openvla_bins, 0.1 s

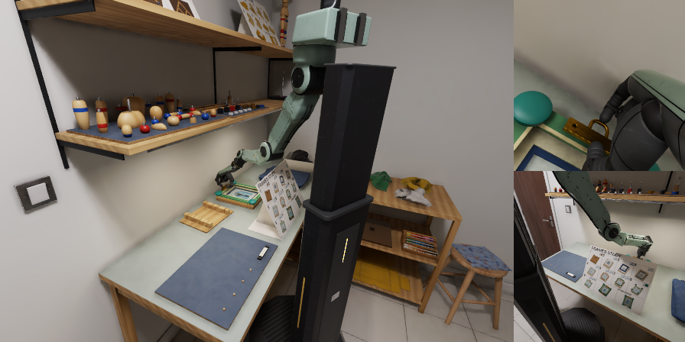R -215 107 1572, -6 95 31, -90 -18 39, 20, tips 21 29 130, 23 81 132, 8 55 76, -13 52 67. Base. Camera 741, 3 -93 -38

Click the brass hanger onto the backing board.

128 129 128 128 128 128 9 128 129 128 128 127 128 128 128 128 128 128 128 128 128 128
